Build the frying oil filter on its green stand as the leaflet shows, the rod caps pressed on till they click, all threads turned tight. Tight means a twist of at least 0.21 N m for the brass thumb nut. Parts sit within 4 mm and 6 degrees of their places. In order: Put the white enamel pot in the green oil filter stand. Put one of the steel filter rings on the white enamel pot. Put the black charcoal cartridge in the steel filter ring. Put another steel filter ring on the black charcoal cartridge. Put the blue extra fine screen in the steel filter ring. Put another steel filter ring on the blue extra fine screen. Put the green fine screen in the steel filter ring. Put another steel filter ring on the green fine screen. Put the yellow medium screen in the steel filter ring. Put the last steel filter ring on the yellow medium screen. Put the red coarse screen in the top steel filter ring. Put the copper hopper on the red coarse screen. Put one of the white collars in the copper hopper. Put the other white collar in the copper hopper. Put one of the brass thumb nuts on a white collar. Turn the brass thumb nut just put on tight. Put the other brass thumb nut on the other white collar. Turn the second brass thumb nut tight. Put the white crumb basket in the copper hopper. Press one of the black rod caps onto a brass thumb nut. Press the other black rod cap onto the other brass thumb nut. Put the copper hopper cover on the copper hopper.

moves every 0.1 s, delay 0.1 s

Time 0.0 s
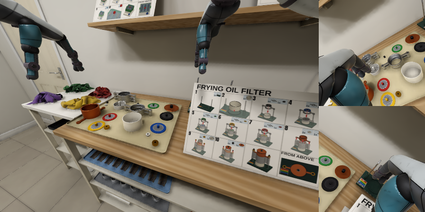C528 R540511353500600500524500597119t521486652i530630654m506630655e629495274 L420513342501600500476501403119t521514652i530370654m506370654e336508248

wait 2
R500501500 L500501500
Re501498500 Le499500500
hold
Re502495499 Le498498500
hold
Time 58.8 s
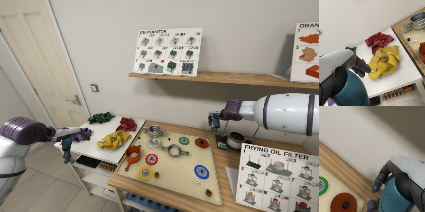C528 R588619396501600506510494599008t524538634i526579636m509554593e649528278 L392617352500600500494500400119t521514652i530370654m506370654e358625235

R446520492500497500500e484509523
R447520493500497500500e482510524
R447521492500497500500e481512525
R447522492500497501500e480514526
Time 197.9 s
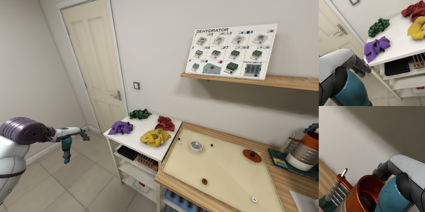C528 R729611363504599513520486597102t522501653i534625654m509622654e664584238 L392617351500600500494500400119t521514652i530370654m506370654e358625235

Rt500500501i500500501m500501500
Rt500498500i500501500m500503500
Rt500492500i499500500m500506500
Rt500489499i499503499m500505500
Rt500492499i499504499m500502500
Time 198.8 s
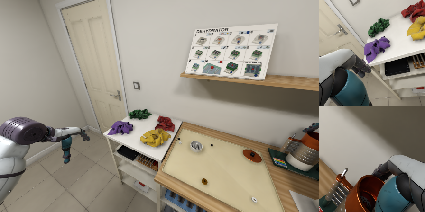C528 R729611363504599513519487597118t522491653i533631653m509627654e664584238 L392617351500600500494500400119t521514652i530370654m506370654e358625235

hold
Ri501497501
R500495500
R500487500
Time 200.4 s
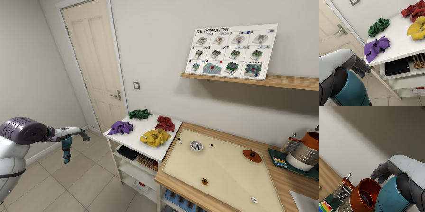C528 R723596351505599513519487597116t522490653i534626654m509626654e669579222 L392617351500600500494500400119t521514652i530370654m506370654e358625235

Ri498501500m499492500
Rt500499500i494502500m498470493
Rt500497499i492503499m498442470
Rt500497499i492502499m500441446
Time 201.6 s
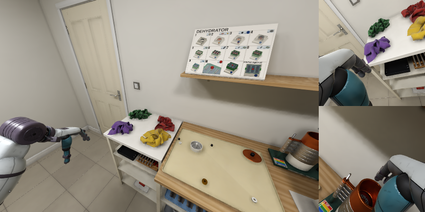C528 R722595350504599513519487597078t522492653i521627654m509554594e669579221 L392617351500600500494500400119t521514652i530370654m506370654e358625235

R459482477t500509500i500491500e506480458
R450490472498502501500t500510500i500494499e506473449
R448496471497502502500t500510499i500496498e505464449
R450502472496502502500t500509495i500496499
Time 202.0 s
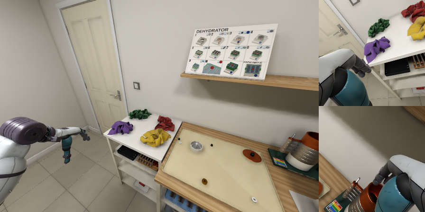C528 R705588341505599511522488597056t522507654i522612655m509554593e672568202 L392617352500600501494501400119t521514652i530370654m506370654e358625236

R452505475497501502500t501510488i500493499
R451508477498501502500t502510484i500491496
R449514476497502503500t502506487i501490490e493424469
R448521477497502503500t501506491i502490485e492441479
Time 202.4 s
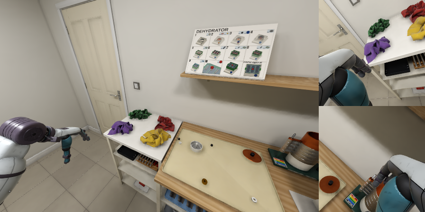C528 R688590332504600507524492597039t523520642i522604653m509554593e672548189 L392617351500600500494501400119t521514652i530370654m506370654e358625235

R449526479498502503500t500507496i502491485e492460485
R452533482497502503500t500507498i502491491
R455538484497502503500t500502499i501491496
R458539488497502502500t500499500i500497500
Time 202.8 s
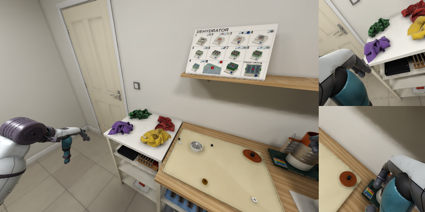C528 R668600323502600503527497596024t524528634i525591636m509554593e670530183 L392617351500600500494500400119t521514652i530370654m506370654e359625235

R460542490497502502500t500498500i500497500
R461547492497502502500t500501500
R463547494497502501500t500501500i500499500
R465549495497502501500t501504499i501497499m500500498
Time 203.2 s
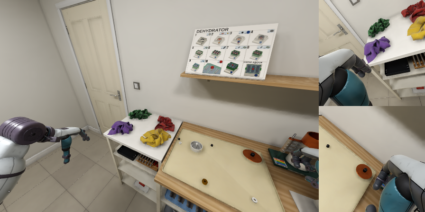C528 R650619318500600499531501595021t524528633i525585635m509554593e671539185 L392617351500600500494500400119t521514652i530370654m506370654e358625235

R466549495496502502500t500502500i500499500m500500499
R467549495497502502500t500501500i500499500
R468549495498502501500t500501500i500501500m500500501
R474542496499501500500t500501500i500501500
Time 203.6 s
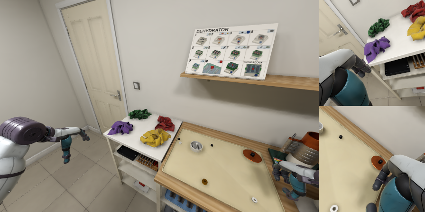C528 R637636316497600495533506594018t524531633i525584635m509554592e672553189 L392617351500600500494500400119t521514652i530370654m506370654e358625235

R481533497
R490520498
R496510499
hold
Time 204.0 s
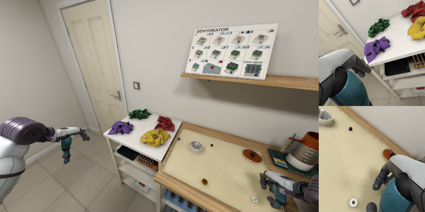C528 R629650314497600494534507594017t524532633i526585635m509554593e671566191 L392617351500600500494500400119t521514652i530370654m506370654e358625235

hold
hold
R496509501
R493520503
R490530504
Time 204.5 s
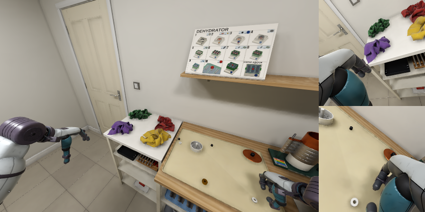C528 R628653315497600494534507594017t524532633i526585635m509554593e670570192 L392617351500600501494501400119t521514652i530370654m506370654e358625235

R490530504
R491526503
R494519502
R497514501
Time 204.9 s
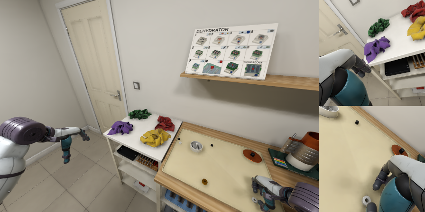C528 R625663316497600493534507594017t524532633i526585635m509554593e668579194 L392617351500600500494500400119t521514652i530370654m506370654e358625235

R499512500
R500508500
hold
R500500500
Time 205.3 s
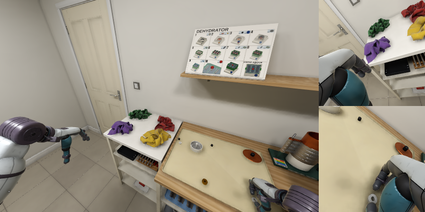C528 R624668316497600494534507594017t524532633i526585635m509554593e667583194 L392617351500600500494500400119t521514652i530370654m506370654e358625235

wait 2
Rt500503500i500497500
Rt500505500i501495500
hold
Ri501495500
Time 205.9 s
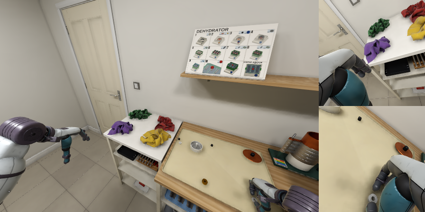C528 R624668316497600494534507594014t524534633i526582635m509554593e667583194 L392617351500600500494500400119t521514652i530370654m506370654e358625235

Ri500495500
Rt500501500i500495500
Rt500502500i500495500
Rt500503500i501495500
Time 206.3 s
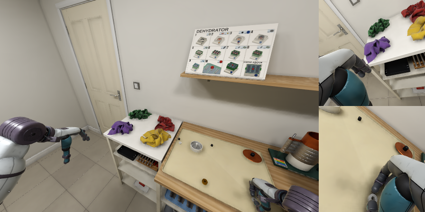C528 R624668316497600494534507594007t524537633i527575635m509554593e668583194 L392617351500600500494500400119t521514652i530370654m506370654e358625235

Rt500504500i501495500
Rt500501499i500499499m500500499
Rt500503498i500497498m500500497
Rt500504497m500499496
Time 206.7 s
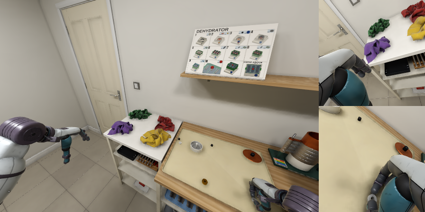C528 R624668316497600494534507594006t524538634i527573636m509554593e668583194 L392617351500600500494500400119t521514652i530370654m506370654e358625235

Rt500506498i501495498m500500496
Rm500500496
Rm500500496
Rt500505498m500500496
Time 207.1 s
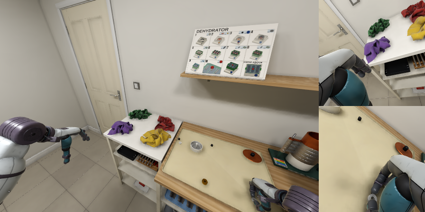C528 R624668316497600494534507594005t525538634i527574636m509554587e668583194 L392617351500600500494500400119t521514652i530370654m506370654e358625235

hold
R500499500m500500496
R500489500
R501475500m500500496
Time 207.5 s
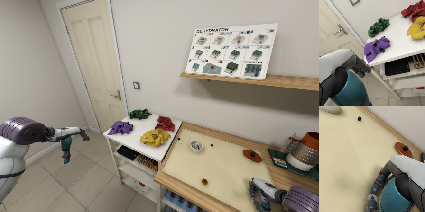C528 R624668316497600494534507594005t525538634i527574636m509554583e668583194 L392617351500600500494500400119t521514652i530370654m506370654e358625235

R505460501
R508451502m500501498
R514445504
R518445504
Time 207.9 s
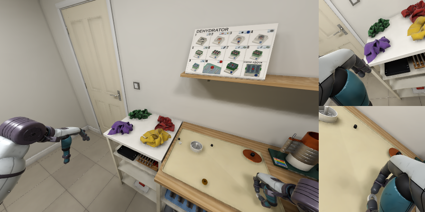C528 R626654316498600494534506594006t525538634i527574636m509554579e670574193 L392617351500600500494501400119t521514652i530370654m506370654e358625235

R523446505500501500500
R526448506500502500500
R529449506501503500500
R530451506501503500500
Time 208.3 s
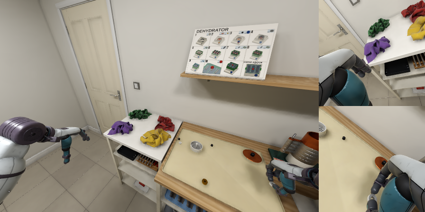C528 R634632318498600494535506593006t525538634i527574636m509555579e672559191 L392617351500600500494500400119t521514652i530370654m506370654e358625235

R533452507501502499500
R536455508501502499500
R540459509
R544464510501502500500
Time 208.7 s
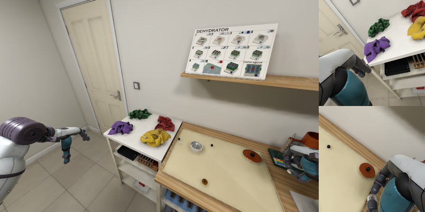C528 R647613321499600496538504592006t525538634i527574636m509555579e672548188 L392617351500600500494500400119t521514652i530370654m506370654e358625235

R549471510501502500500
R551475511501503499500
R553481511
R555486512501502499500
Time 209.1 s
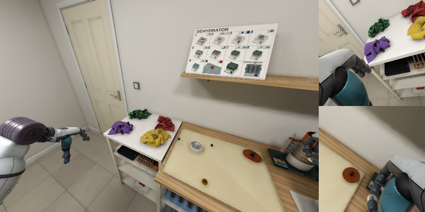C528 R666600325498600497541503591006t525538634i527574636m509555579e672547188 L392617351500600501494501400119t521514652i530370654m506370654e358625235

R557492512501502499500
R557496513501502499500
R557499513501502499500
R556502513501502498500
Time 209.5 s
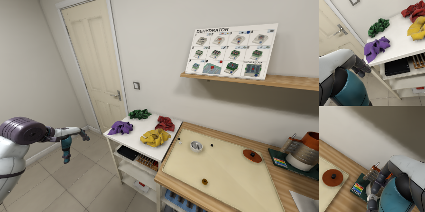C528 R688595330498600499543502590006t525538634i527574636m509555579e672558194 L392617351500600500494501400119t521514652i530370654m506370654e358625235

R556505512501502498500e498525525
R556506513501502498500e498521530
R557506513501502498500e497520533
R557509513501503498500
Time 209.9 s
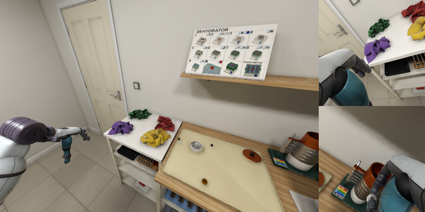C528 R714597337498600500545500589005t524538633i527573636m509555579e671571210 L392617352500600501494501400119t521514652i530370654m506370654e358625236

R556509513501503498500
R556508513501503498500
R553511512
R548513513
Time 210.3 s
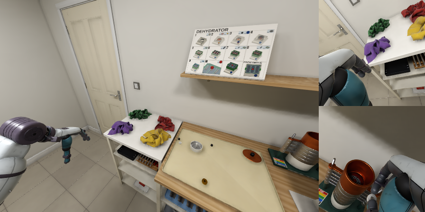C528 R734600341498600502548500588005t524538633i527573636m509555579e670575222 L392617352500600500494500400119t521514652i530370654m506370654e358625235

R534516517
R520517521
R512516522
R510512520
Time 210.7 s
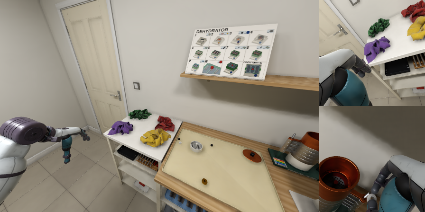C528 R748606347498600502548499588005t524538633i527573636m509555579e666575240 L392617352500600500494500400119t521514652i530370654m506370654e358625235

R506506513
R502502506500500498500
hold
hold
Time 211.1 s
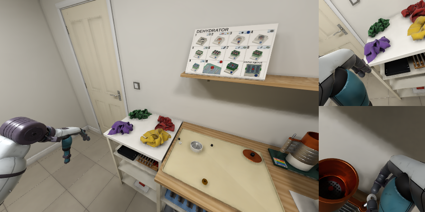C528 R751609353499600502548499588005t524538633i527573636m509555579e664574248 L392617352500600500494500400119t521514652i530370654m506370654e358625235

hold
hold
hold
hold
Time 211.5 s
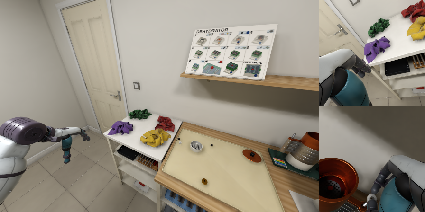C528 R751609353500600502548498588005t524538633i527573636m509555579e664574248 L392617352500600500494500400119t521514652i530370654m506370654e358625235

R501504499
R501508499499500501500
R501510499
R500507501498500501500
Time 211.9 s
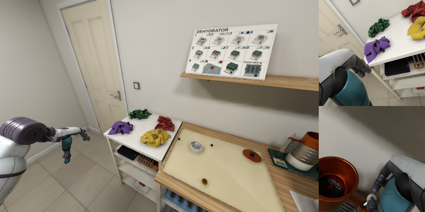C528 R751610353500600501548499588005t524538633i527573636m509555579e664575248 L392617352500600500494500400119t521514652i530370654m506370654e358625236

R500505501
hold
hold
hold
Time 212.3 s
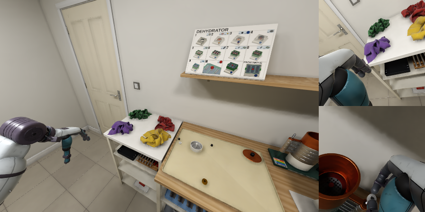C528 R751612353499600500548501588005t524538633i527573636m509555579e663574250 L392617352500600500494500400119t521514652i530370654m506370654e358625235

R500504500499500500500
R500508500498500501500
R500513501497500502500
R500515501496500502500
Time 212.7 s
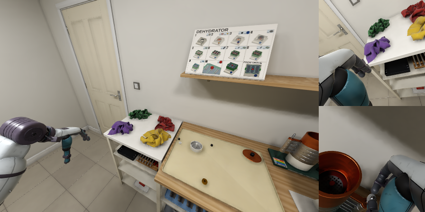C528 R751615353498600497548503587005t524538633i527573636m509555579e662574252 L392617352500600500494500400119t521514652i530370654m506370654e358625236

R500513501
R500510500
R500506500499500500500
hold
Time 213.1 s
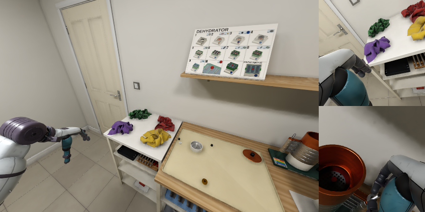C528 R751619353497600495548506587006t524538633i527573636m509555579e661574255 L392617352500600500494500400119t521514652i530370654m506370654e358625235

hold
hold
hold
Rt500503500i500497499
Rt500501500i500499500
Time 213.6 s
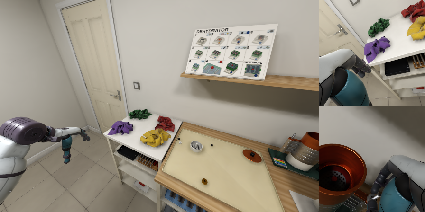C528 R751620353497600494548507587006t524538634i527573636m509555579e661573256 L392617352500600500494500400119t521514652i530370654m506370654e358625235

Rt500499500i500501500
hold
Rt500498500i500502500
Rt500498500i500502500
Rt500494500i499505500m500500501
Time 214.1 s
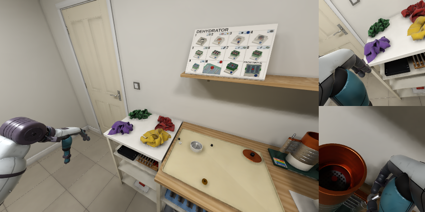C528 R751620353497600494548507587007t524537634i527574636m509555579e661573255 L392617352500600500494500400119t521514652i530370654m506370654e358625235

Ri499508500m500499507
Rt500498500m500498509
Rt500501500m500499509
Rm500501507
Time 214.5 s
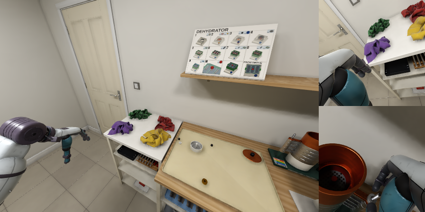C528 R751620353497600494548507587015t524532634i526582636m509553585e661573255 L392617352500600500494500400119t521514652i530370654m506370654e358625235

hold
hold
R500488500502500499500m500500501
R499477497504500499500
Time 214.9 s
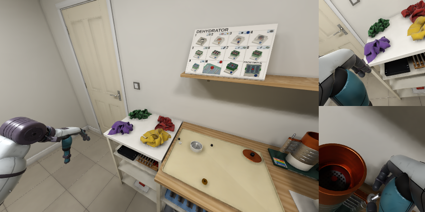C528 R751620353497600494548507587015t524533634i526583636m509554592e661573255 L392617352500600500494500400119t521514652i530370654m506370654e358625235

R495472487504500498500
R489476476503500499500e514508451
R483473470
R479467472t500499500i500502500
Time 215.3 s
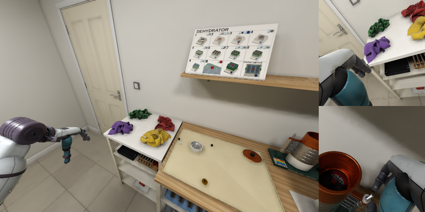C528 R749609347500600499549501587015t524533634i526583636m509554592e667576237 L392617352500600500494500400119t521514652i530370654m506370654e358625235

R465475489
R452487507500501501500
R443501520499502502500t500499500
R443505521499503502500
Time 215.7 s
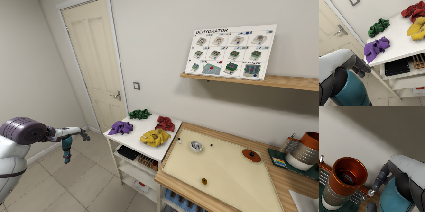C528 R734601344500600499549501587017t524533634i526585636m509554592e669577226 L392617352500600500494500400119t521514652i530370654m506370654e358625236

R442508521499503502500
R443509519e498507498
R443510519500502501500
R444511519500502501500
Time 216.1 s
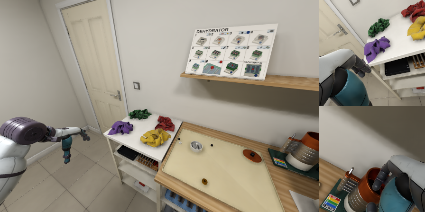C528 R713604351499600498552502585017t524532633i526585636m509554592e668580225 L392617352500600500494500400119t521514652i530370654m506370654e358625235

R443513520
R444514520499501501500
R444513520499501501500
R444513519499502501500
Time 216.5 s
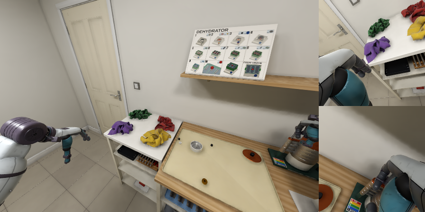C528 R691608359499600498554502584017t524532633i526585636m509554592e666585228 L392617352500600500494500400119t521514652i530370654m506370654e358625236

R444514519500502501500
R444514520500503501500
R445514520e488515525
R445514520499503500500
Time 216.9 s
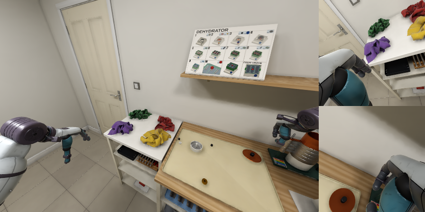C528 R668614366498600498557503582017t524532633i526585636m509554592e662592236 L392617352500600500494500400119t521514652i530370654m506370654e358625236

R445515519499503500500
R444516519499503501500
R444516519
R444515519499502500500
